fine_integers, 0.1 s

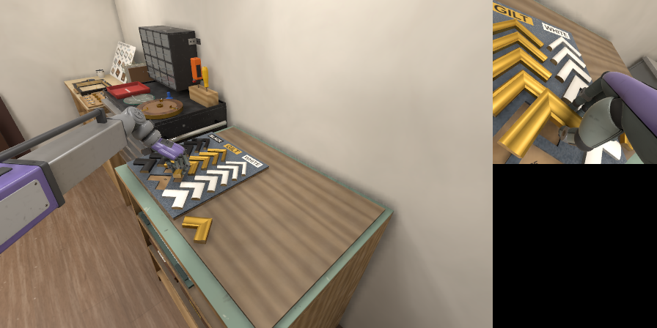R 644 448 72, 2 -2 -100, 76 -65 3, 25, tips 17 28 124, 21 68 123, 3 67 125, -8 31 78, -18 32 70. Base. Camera 395 -270 590, 51 65 -57, 79 -61 1
64357,44759,7162,28259,13117,116,2464,1717,2821,12408,2141,6844,12334,273,6726,12512,-842,3126,7809,-1849,3231,7042,0,0,0

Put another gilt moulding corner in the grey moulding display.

64217,46232,6180,28331,13263,50,1017,1787,4773,11806,2109,5873,12153,342,5766,12221,-926,3156,7783,-1741,3280,7033,15,7,0
